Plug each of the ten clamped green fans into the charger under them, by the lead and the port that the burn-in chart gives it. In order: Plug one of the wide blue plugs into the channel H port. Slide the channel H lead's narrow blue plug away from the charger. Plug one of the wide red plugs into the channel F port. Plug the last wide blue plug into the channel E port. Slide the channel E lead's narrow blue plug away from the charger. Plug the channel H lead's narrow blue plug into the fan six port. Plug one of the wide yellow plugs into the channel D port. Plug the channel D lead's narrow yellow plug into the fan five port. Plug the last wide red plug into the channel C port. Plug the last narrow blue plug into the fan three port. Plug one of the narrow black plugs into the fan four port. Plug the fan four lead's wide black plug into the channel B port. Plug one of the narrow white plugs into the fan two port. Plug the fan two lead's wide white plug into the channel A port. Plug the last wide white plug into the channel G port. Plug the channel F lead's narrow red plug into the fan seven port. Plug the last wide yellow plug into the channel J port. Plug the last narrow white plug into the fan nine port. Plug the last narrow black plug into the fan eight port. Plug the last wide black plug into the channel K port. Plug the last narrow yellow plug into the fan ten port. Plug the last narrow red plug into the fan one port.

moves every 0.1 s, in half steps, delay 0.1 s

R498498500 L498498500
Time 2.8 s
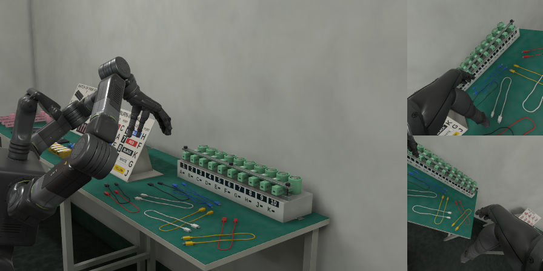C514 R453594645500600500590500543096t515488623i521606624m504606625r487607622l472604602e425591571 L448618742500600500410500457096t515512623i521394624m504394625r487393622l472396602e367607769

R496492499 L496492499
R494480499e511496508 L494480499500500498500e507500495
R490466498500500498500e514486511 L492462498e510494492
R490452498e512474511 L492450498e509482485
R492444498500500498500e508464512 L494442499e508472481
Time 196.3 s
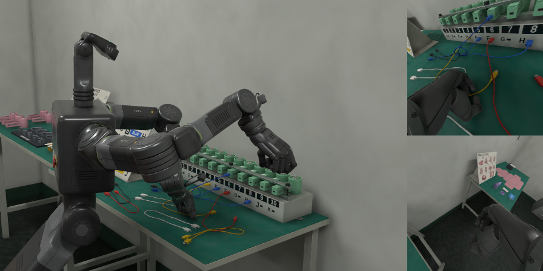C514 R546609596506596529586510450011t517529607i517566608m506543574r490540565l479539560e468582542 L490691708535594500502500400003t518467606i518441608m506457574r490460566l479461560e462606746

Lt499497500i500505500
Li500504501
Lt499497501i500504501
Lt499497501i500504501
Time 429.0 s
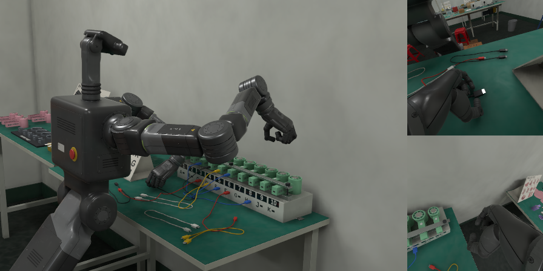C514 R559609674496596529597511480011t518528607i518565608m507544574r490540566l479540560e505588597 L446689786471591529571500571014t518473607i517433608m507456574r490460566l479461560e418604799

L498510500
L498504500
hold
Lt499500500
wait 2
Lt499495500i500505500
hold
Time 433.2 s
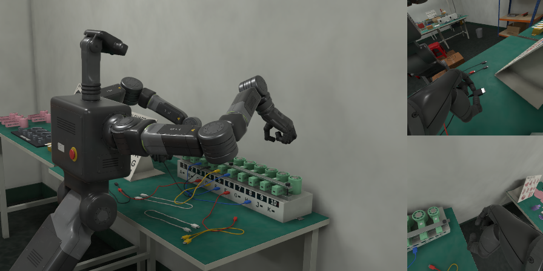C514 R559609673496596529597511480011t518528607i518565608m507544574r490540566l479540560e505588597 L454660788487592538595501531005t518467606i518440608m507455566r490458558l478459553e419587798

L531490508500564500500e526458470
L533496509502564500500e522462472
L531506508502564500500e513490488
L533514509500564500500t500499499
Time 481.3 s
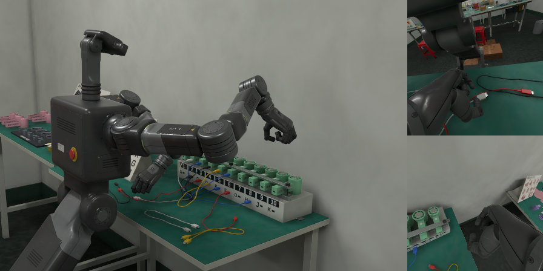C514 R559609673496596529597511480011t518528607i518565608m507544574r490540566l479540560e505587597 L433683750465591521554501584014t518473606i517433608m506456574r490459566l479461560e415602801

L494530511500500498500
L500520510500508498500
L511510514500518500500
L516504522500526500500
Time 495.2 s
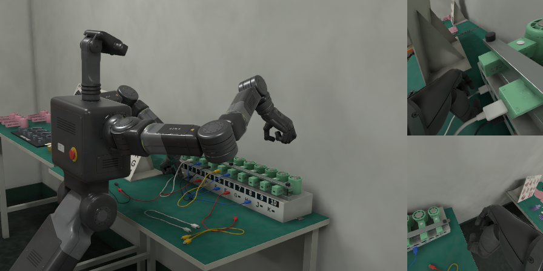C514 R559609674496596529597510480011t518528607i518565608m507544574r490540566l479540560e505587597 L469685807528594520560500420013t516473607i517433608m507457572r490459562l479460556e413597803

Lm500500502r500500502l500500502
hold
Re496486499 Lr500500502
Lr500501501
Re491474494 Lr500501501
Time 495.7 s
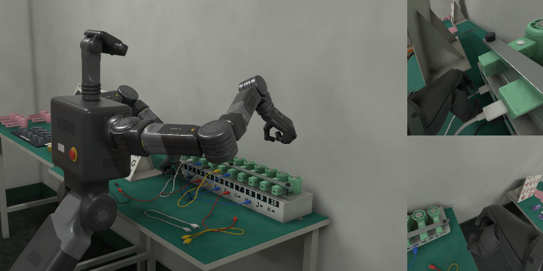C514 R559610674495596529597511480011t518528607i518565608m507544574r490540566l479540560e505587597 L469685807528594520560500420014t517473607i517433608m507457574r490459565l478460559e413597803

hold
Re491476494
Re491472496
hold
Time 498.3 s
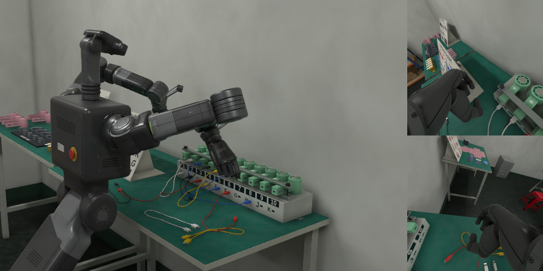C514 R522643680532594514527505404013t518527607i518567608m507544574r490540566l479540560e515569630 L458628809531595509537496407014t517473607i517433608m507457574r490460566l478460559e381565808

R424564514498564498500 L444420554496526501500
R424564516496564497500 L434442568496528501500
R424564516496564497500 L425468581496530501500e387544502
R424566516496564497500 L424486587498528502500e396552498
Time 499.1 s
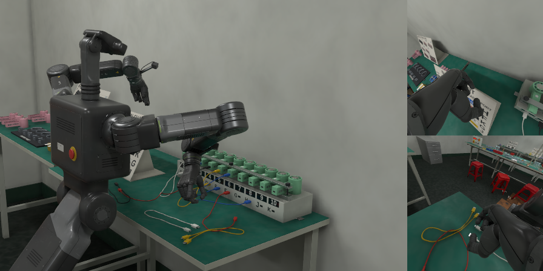C514 R493669684534592479445501416013t518527607i518567608m507544574r490540566l479540560e519587661 L434610835529595492503491400014t517473607i517433608m507457574r490460566l478460559e343576807

R469554504500526500500 L477498524
R488540500502512502500 L493498507
R498522498502504500500 L498496498500500500500
hold
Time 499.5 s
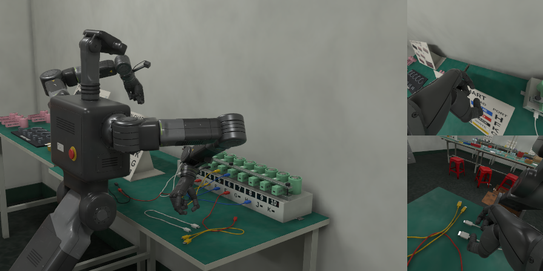C514 R485680686529591471429500429013t518527607i518567608m507544574r490540566l479540560e519597664 L428610842527596489495490401014t517473607i517433608m507457574r490460566l478460559e338580806

hold
hold
hold
hold
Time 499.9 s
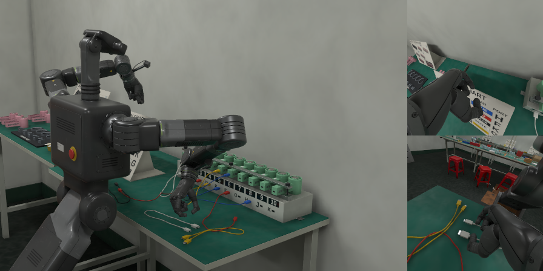C514 R485681686529591471429500430013t518527607i518567608m507544574r490540566l479540560e518597664 L428610842527596489495490401014t517473607i517433608m507457574r490460566l478460559e338580806

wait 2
R503498496 L503496496
R503500496 L503496494
R503500496 L503496494
hold
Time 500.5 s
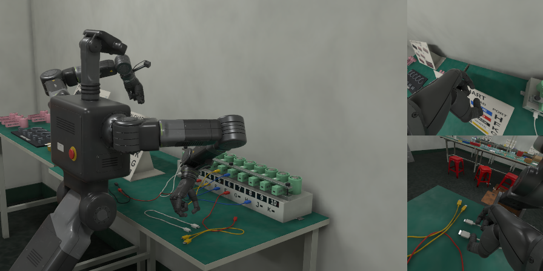C514 R486681685529591471429500430013t518527607i518567608m507544574r490540566l479540560e519597663 L428610842527596489495490401014t517473607i517433608m507457574r490460566l478460559e338580806

hold
hold
R505512497500508500500
R511524496500518502500
R515536495500524502500
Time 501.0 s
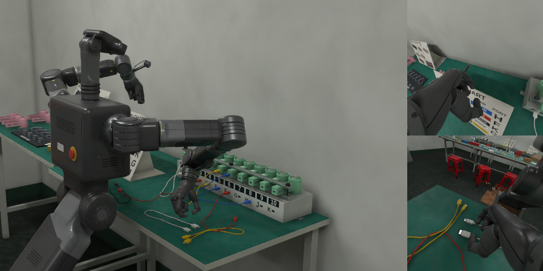C514 R486682685528591470427500432013t518527607i518567608m507544574r490540566l479540560e519598663 L428610842527596489495490401014t517473607i517433608m507457574r490460566l478460559e338580806

R513540494500524500500
R509538496500518500500
R505530497500506500500
R503516496502482500500
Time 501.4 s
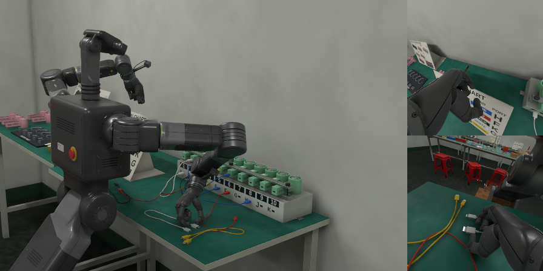C514 R488690685523591466418499443013t518527607i518567608m507544574r490540566l479540560e519603661 L428610842527596489495490401014t517473607i517433608m507457574r490460566l478460559e338580806

R503508494502464500500
R502504492502464500500t499499500
R501506494500478500500i499500500
hold
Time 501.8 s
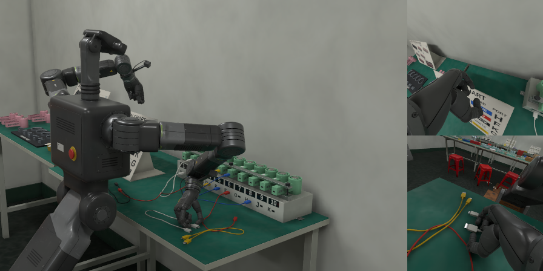C514 R489691684529592472430500429013t519527606i518567607m507544574r490540566l479540560e518604663 L428610842527596489495490401014t517473607i517433608m507457574r490460566l478460559e338580806

Rt497499501
hold
Ri500501501
Rt496499501
Rt498504501i500496501
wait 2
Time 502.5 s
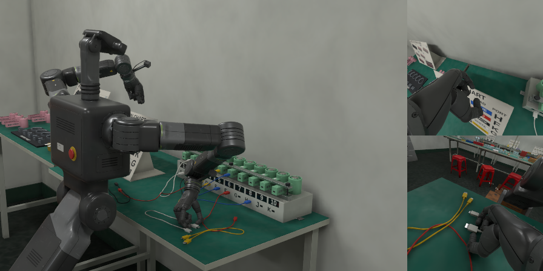C514 R489691684529591472431500428012t519528606i517566607m507544574r490540566l479540560e518604664 L428610842527596489495490401014t517473607i517433608m507457574r490460566l478460559e338580806

Rt499504500i501495500
hold
Ri501495500
Rt499503500i500496500
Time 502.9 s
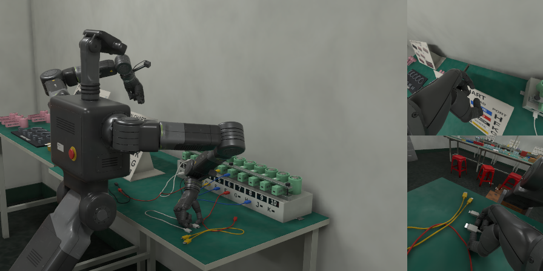C514 R489691684529591472431500428006t519531606i518561607m507544574r490540566l479540560e518604664 L428610842527596489495490401014t517473607i517433608m507457574r490460566l478460559e338580806

Rt498501500i499500500
Rt499501499i500499499r500500499l500500499
Rt499504498i500497498m500500497r500500497l500500497
Rt500505498i501494498l501500497
Rm500500497r500500497
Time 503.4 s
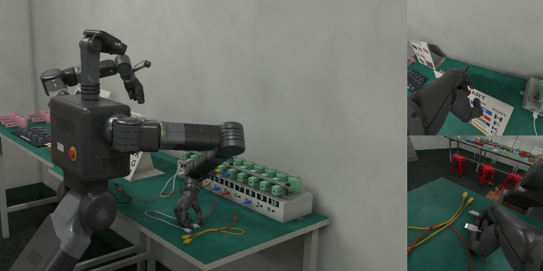C514 R489691684529591472431500428004t519532605i518560606m507544572r490540564l478540558e518604664 L428610842527596489495490401014t517473607i517433608m507457574r490460566l478460559e338580806

Rt499505498m500500497r500500497l501501498
Rm500500497l500500498
Ri501493498m500500497r500500497l500500498
Rm500500497r500500497l500500498
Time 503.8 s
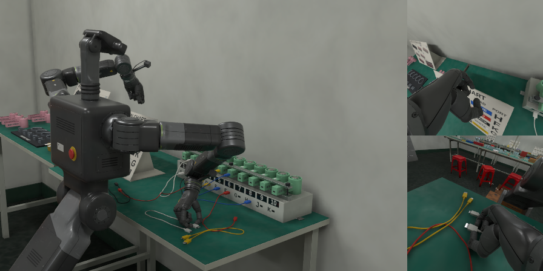C514 R489691684529591472431500428004t519533606i518560607m507544569r490540561l479540555e518604664 L428610842527596489495490401014t517473607i517433608m507457574r490460566l478460559e338580806

hold
Rm500500497r500501497l500501498
R501502496
R501496496
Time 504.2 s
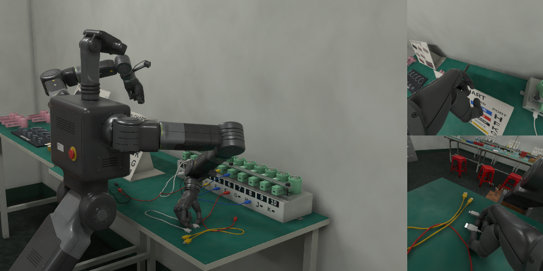C514 R489691684529591472431499428004t519533606i518560607m507544565r490540558l479541553e518604664 L428610842527596489495490401014t517473607i517433608m507457574r490460566l478460559e338580806

R501486496m500501498r500501499l500501498
R498476498
R498464498t500502498i501495497r499501499
R498458498t500501499i501497498r499502500
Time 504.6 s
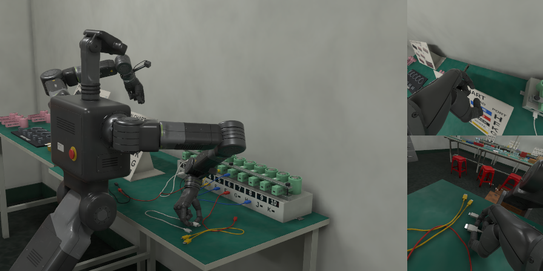C514 R489687684529591472431500428004t518533606i518560608m507545563r490541557l478542551e519601663 L428610842527596489495490401014t517473607i517433608m507457574r490460566l478460559e338580806

R500458498m500500501r500501501l500500501
R500466498m500500502l501499502
R500480498
R500490498
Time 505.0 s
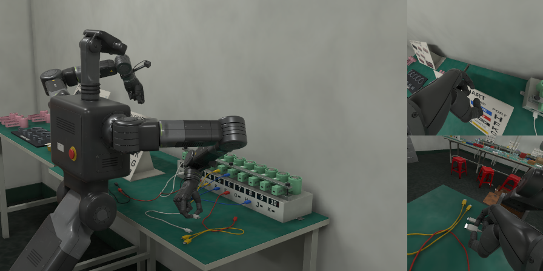C514 R489681684529591472431500428004t518533606i519560608m507545564r490542558l478541552e519598662 L428610842527596489495490401014t517473607i517433608m507457574r490460566l478460559e338580806

hold
hold
hold
R502478500500498500500
R505454505500494500500m500499501r500499501l500500501e500466502
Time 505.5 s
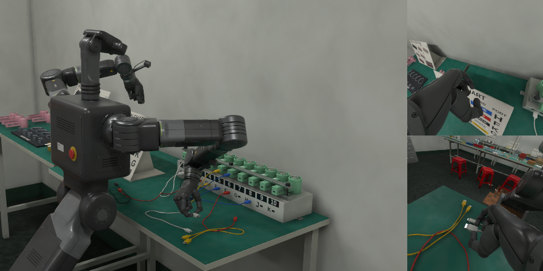C514 R489681684529591472431499428004t518533606i519560608m507545565r490542558l479541553e519597661 L428610842527596489495490401014t517473607i517433608m507457574r490460566l478460559e338580806

R511424514500484500500
R519410526500474500500
R531416541500462500500
R539436550498452500500i501496498
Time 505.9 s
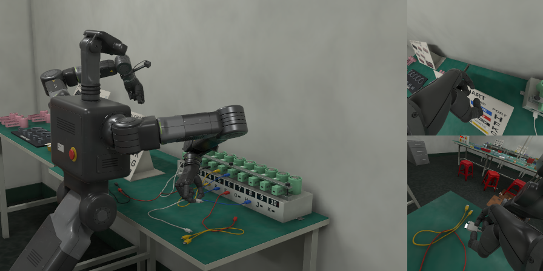C514 R492666688532592476441500420004t518533606i519560608m507544566r490542559l479541553e519589662 L428610842527596489495490401014t517473607i517433608m507457574r490460566l478460559e338580806

R546460558498444500500t500502499i501495498m500501499r499501499l500500499
R547476562498442500500t500501499i500496498e477466555
R547490562498442500500t500502499i500495498m500501498r500501498l500501499e473460556
R547494562498440500500t500501499i500496498l500501499e474466550
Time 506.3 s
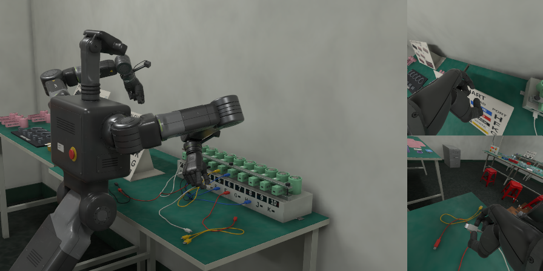C514 R501659700539591488473498404004t519533606i518560608m507545565r490542558l478541553e515582670 L428610842527596489495490401014t517473607i517433608m507457574r490460566l478460559e338580806

R547500560498440500500t500502499i501495498
R547500560500440500500t500503498i501495497
R547510560500442500500i501494497m500500499
R547522560500442498500t500504498r499501499l500500499
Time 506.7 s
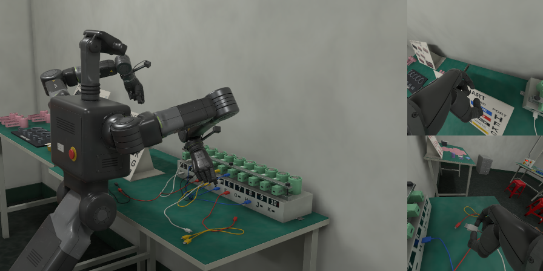C514 R510659713540592503513497401004t519533606i518560608m507545564r490543557l478542552e511578678 L428610842527596489495490401014t517473607i517433608m507457574r490460566l478460559e338580806

R546544558500444498500i502493496
R543566553500448498500e501542516
R534578543500458500500i501493496
R525580529500472500500t500505498e504564511
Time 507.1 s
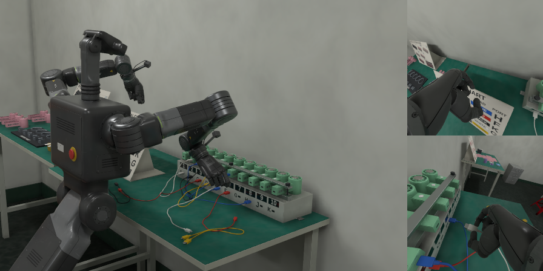C514 R519668725537591516547496412004t519533606i519559608m507545563r489543556l478542551e510581681 L428610842527596489495490401014t517473607i517433608m507457574r490460566l478460559e338580806

R520568520502482500500e506566503
R517556516502488500500e507564495
R520542514502492500500e502546500
R520530514e500530502
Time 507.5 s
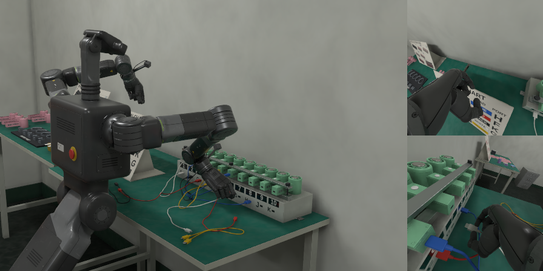C514 R523681730535592520557496418004t519533606i518559607m507545563r489543556l478542551e511593683 L428610842527596489495490401014t517473607i517433608m507457574r490460566l478460559e338580806

R516518511502498498500t500503498i501495498e497522504
R511512506t499501499i500497499e500522498
R506504501m500500502r500499501l501500501
Rr500499502l501499502
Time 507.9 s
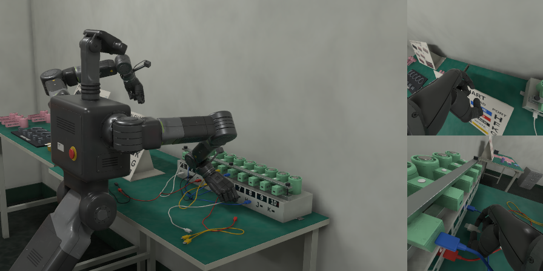C514 R526685733535591521559496419005t519533606i518560608m507545563r489543556l478542551e511598683 L428610842527596489495490401014t517473607i517433608m507457574r490460566l478460559e338580806

R500498498i501497498m500499502
hold
hold
R504496501500498500500
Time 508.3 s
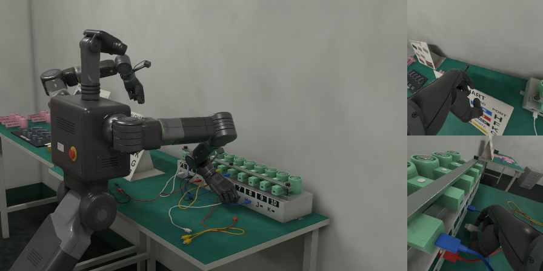C514 R526685733535591521559496419004t518533606i518560608m507544565r490542558l478541553e511599683 L428610842527596489495490401014t517473607i517433608m507457574r490460566l478460559e338580806

R506494503500496500500
R509494506500494500500
R507494505500494500500
R506496503
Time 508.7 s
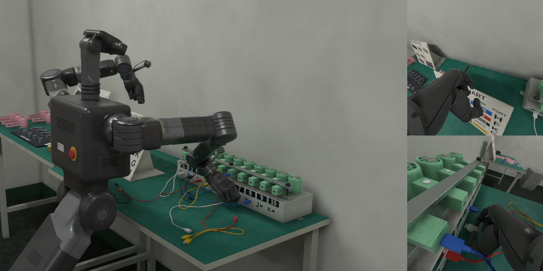C514 R527684734534591522561496421004t518533606i519560608m507544565r490542558l478541553e511599683 L428610842527596489495490401014t517473607i517433608m507457574r490460566l478460559e338580806

hold
R500498498500500500500
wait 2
R500498498500502502500
R502498500502504502500
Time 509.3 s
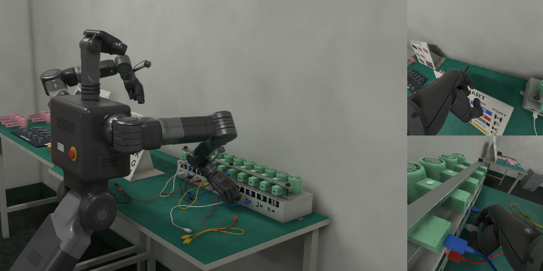C514 R528684734534591522562496421004t518533606i519560608m507544565r490542558l478541553e511598683 L428610842527596489495490401014t517473607i517433608m507457574r490460566l478460559e338580806

R504498501502504502500
R506498503
hold
R504498501
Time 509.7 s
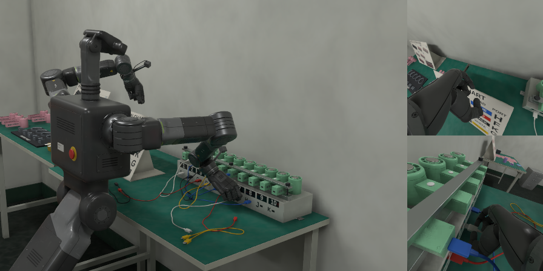C514 R529684735533592522560497420004t518533606i519560608m507544565r490542558l478541553e511599683 L428610842527596489495490401014t517473607i517433608m507457574r490460566l478460559e338580806

hold
hold
hold
Rt501503498i501495497
Rt501504498i501493497r500500499
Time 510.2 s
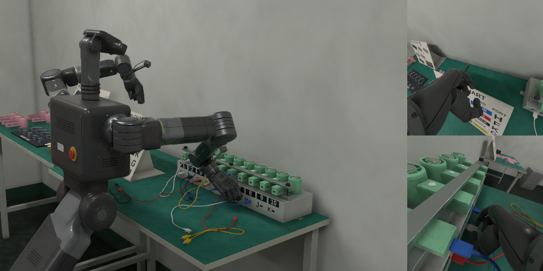C514 R529684735533592522560497420004t518533606i519560608m507544565r490542558l478541553e511599683 L428610842527596489495490401014t517473607i517433608m507457574r490460566l478460559e338580806

R502498500m500501499l500501499
Rt501506498i501492497m500501498r500501498
R504498501500502500500t501507497i501491496l500501499
R506498501t501508496i502490495
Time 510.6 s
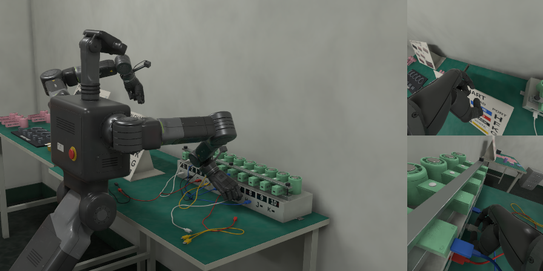C514 R529684736533592522560497420004t518533606i518559608m507545564r490543557l478542552e511599683 L428610842527596489495490401014t517473607i517433608m507457574r490460566l478460559e338580806

R507498504500504500500t501510495i502489493
R507498504t502512495i503487493e500514500
Rt503513494i503486492
R506500501502502500500t503514493i503484491m500500499
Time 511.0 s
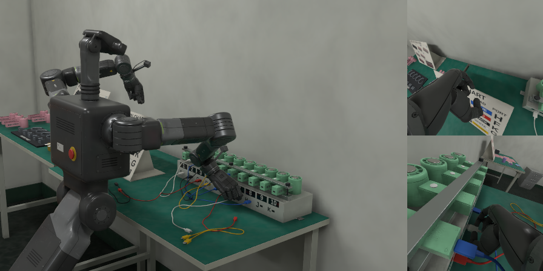C514 R529684736534592521558497419004t518533606i521559608m507545563r490543556l478542551e511600683 L428610842527596489495490401014t517473607i517433608m507457574r490460566l478460559e338580806

R506498503i500484490
Ri502484490
hold
hold
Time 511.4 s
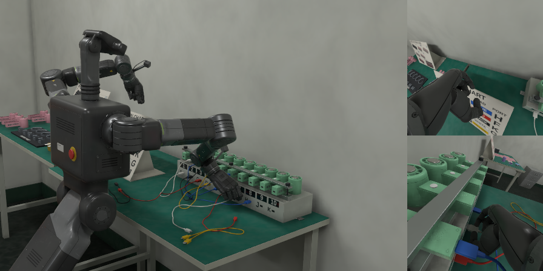C514 R529684736534592521558498419004t518533607i518559608m507545562r490543556l478542551e511601683 L428610842527596489495490401014t517473607i517433608m507457574r490460566l478460559e338580806

hold
Rt504520488i505480486
R506498499500502500500t504522487i505479485
hold
hold
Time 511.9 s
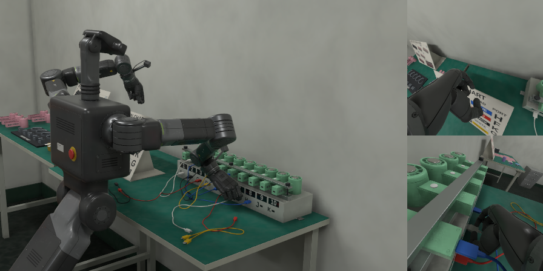C514 R529684736534592521558498418004t518533607i518559608m507545562r490543556l478542551e511601683 L428610842527596489495490401014t517473607i517433608m507457574r490460566l478460559e338580806

R508498502500502500500
R510498502500506500500
R513496505
R515496507500508498500
R515496507
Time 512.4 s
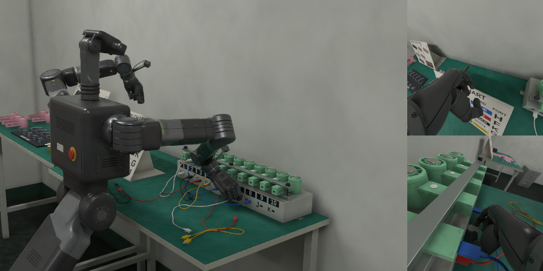C514 R530684736534592520556498417004t517533607i518559608m507545562r490543556l478542551e511601684 L428610842527596489495490401014t517473607i517433608m507457574r490460566l478460559e338580806

R517498509500506500500
R518496510502506500500
R517498509500508500500
R513498509502512498500
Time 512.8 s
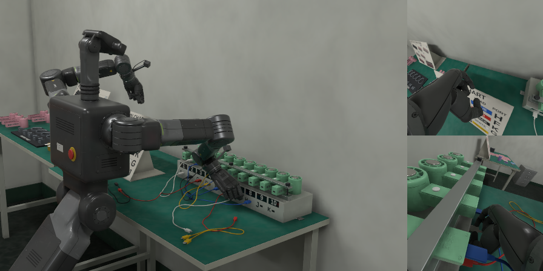C514 R531684737535592518553497415004t516533606i518559608m507545562r490543556l478542551e510602685 L428610842527596489495490401014t517473607i517433608m507457574r490460566l478460559e338580806

R513498509500512500500
R511500504500498500500
R512500502500482500500e509500483
R512500500502482500500e509500483
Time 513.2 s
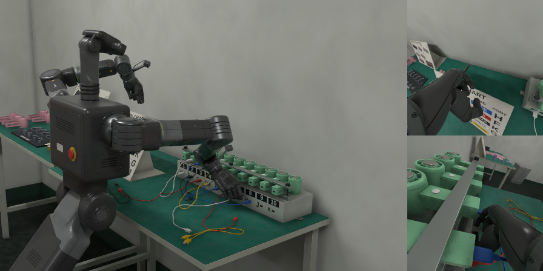C514 R531684738535592517550497414004t515533606i518560609m507545562r490543556l478542551e510602685 L428610842527596489495490401014t517473607i517433608m507457574r490460566l478460559e338580806

Re504502493
hold
R511498504500500498500
hold
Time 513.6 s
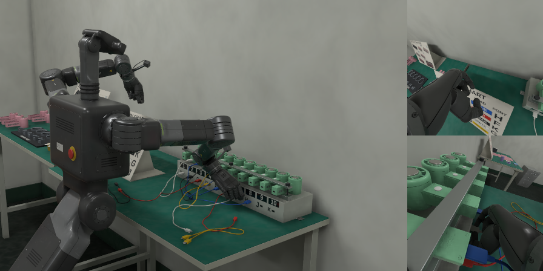C514 R531684737534592520556498417004t516533606i518559609m507545562r490543556l478542551e511602684 L428609842527596489495490401014t517473607i517433608m507457574r490460566l478460559e338580806

R508498502t504512494i503488493
R500498498500500500500t499500500i500499500
R499498496500500502500t500499500i500501500
R499498496t500498500i499502500
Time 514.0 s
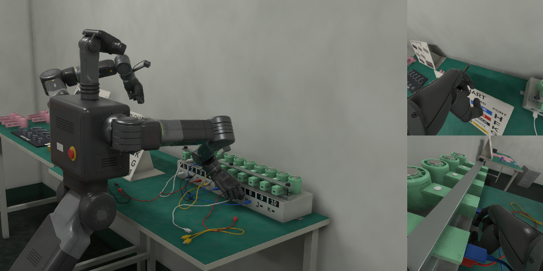C514 R531684737534592520556497417004t516533606i520559609m507545562r490543556l478542551e511602684 L428610842527596489495490401014t517473607i517433608m507457574r490460566l478460559e338580806

R495498493499498504500t500497501i499502500
R486498489499496504500t500496501i499503500
R481498484498492508500t500493501i499507499m500499504r500498503l501498502
R479500484498490508500t500496499i499505499m500499506r500499504l500499503
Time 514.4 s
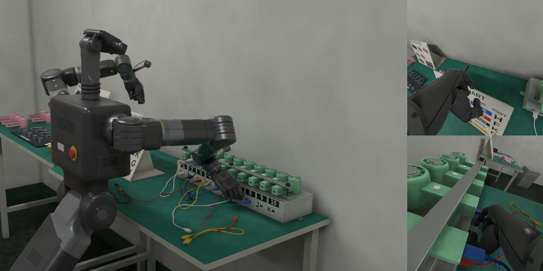C514 R530684737532593520557498418009t516530607i518562609m507545562r490543556l478542551e511602683 L428610842527596489495490401014t517473607i517433608m507457574r490460566l478460559e338580806

R484500487498492508500t501499499m499500507r500498506l501498505
R489500492m499500506l500499503
Rm500500506r500500503l500500502
Rr500500502l500500502
